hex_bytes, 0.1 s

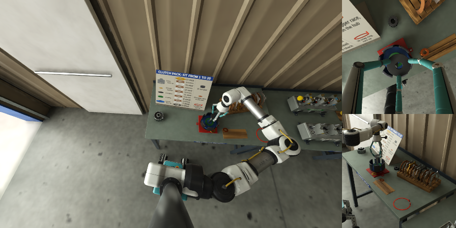R 363 931 417, 0 100 1, 49 0 -87, 58, tips 0 -34 199, 32 19 199, -30 17 199. Base. Camera 1117, -1 91 42, 100 1 0

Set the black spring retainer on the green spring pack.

7F67FA80E800800800C03800800800800800800800800800800800800
